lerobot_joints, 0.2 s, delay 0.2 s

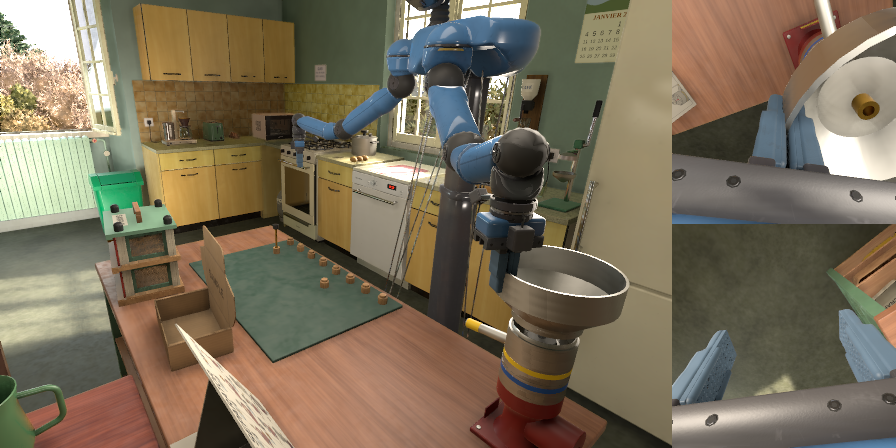R joints 51 50 50 0 -100 -51, 469 -697 1055, 0 0 -100, 0 100 0, 94. L joints 78 59 47 -2 -106 9, 205 848 1139, -3 0 -100, -100 4 3, 6. Torso joints 803. Base. Camera 576 1397 1453, -14 -93 -34, -99 14 2
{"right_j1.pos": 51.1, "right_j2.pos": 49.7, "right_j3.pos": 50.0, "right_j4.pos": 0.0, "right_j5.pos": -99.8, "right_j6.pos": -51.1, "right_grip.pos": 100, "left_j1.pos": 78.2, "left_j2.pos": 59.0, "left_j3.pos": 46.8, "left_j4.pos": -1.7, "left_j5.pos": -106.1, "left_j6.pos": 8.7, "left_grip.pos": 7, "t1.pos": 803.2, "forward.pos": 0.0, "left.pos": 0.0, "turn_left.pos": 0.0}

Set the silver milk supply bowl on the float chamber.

{"right_j1.pos": 51.1, "right_j2.pos": 49.7, "right_j3.pos": 49.9, "right_j4.pos": 0.0, "right_j5.pos": -99.7, "right_j6.pos": -51.1, "right_grip.pos": 100, "left_j1.pos": 78.1, "left_j2.pos": 57.9, "left_j3.pos": 46.7, "left_j4.pos": -2.2, "left_j5.pos": -105.0, "left_j6.pos": 8.8, "left_grip.pos": 0, "t1.pos": 803.3, "forward.pos": 0.0, "left.pos": 0.0, "turn_left.pos": 0.0}
